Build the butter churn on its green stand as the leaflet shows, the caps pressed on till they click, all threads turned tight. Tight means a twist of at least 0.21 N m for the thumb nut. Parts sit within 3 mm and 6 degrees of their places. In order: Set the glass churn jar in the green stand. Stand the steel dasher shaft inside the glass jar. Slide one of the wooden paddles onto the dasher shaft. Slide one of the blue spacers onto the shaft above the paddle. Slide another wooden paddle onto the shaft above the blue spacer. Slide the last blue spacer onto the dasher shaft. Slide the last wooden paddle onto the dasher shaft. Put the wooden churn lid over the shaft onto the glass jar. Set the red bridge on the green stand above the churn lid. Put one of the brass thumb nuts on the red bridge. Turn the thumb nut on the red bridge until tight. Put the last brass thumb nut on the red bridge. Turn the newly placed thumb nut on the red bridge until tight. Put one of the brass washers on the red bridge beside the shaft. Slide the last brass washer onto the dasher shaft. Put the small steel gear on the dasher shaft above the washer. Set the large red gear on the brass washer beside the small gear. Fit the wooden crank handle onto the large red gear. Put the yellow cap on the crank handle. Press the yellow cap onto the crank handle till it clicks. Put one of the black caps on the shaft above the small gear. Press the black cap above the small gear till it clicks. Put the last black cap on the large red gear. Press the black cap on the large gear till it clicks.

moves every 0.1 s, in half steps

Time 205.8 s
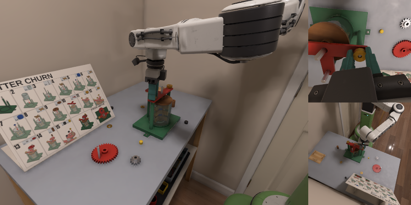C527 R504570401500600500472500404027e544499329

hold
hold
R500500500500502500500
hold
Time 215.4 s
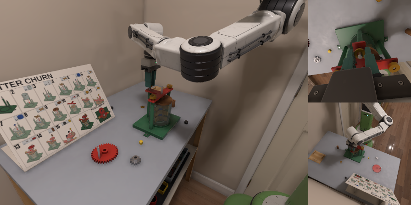C527 R500568427500600500553500585024e531517350

R502530500500500500510
R502522500
hold
hold
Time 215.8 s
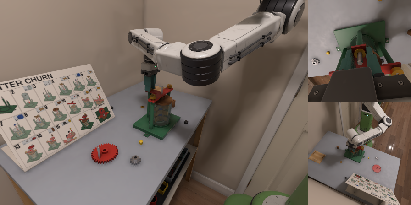C527 R500571427500600500553500585034e532519350

hold
hold
R500482500e494484499
R498460502500500500508
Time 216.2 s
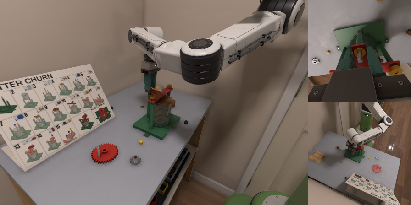C527 R500569427500600500553500585039e531518350

R488440510
R475440524
R460482541
R452534558
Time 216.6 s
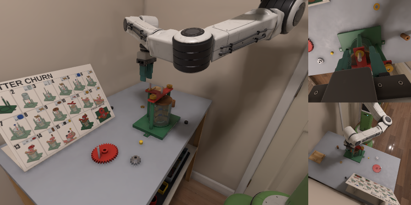C527 R494562433500600500553500585042e526513355

R457570565e475522567
R469580565e481528566
R483584566e488532565
R497586567
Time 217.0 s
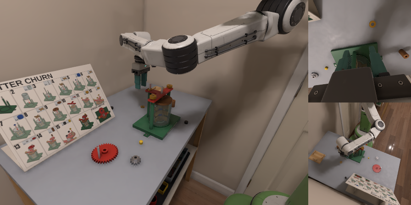C527 R488577445501600500553500585042e521518370

R504590562
R510596553
R513596541
R512590533e511538537
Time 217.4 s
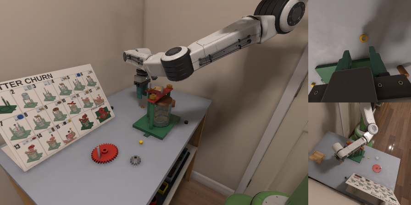C527 R490599458500600500553500585042e523528382

R508570522
R506546513
R503522507
hold
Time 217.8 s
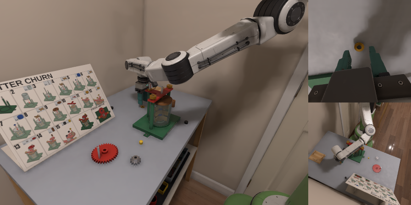C527 R491607460500600500553500585042e524532386

hold
hold
R500514498
R500532498
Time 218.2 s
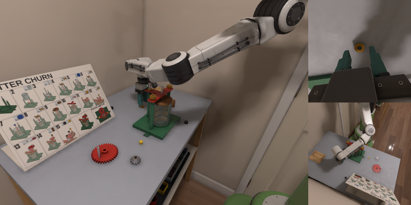C527 R491610460500600500553500585042e524533386

R502538498
R502532500
R500520500
R500508500
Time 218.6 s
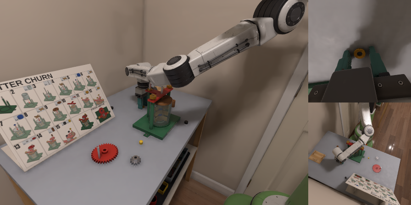C527 R491616460500600500553500585042e526536388

hold
R500498498500500500460
R500498500500500500460
R500498500500500500460
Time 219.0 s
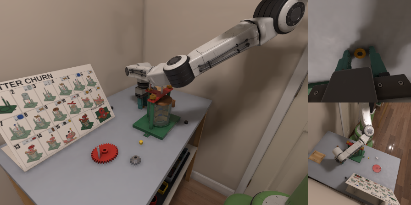C527 R491615460500600500553500585042e526536388

hold
R500500500500500500461
hold
hold
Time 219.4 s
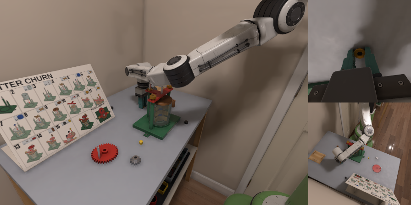C527 R491615460500600500553500585024e526536388

hold
hold
hold
R502484500
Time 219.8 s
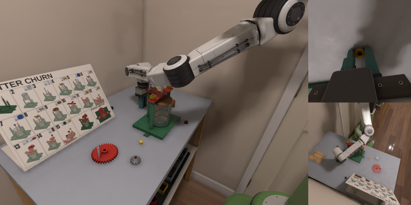C527 R491615460500600500553500585024e526536388

R504464499
R510438492e488472475
R519420485e486466465
R526410483e489466459
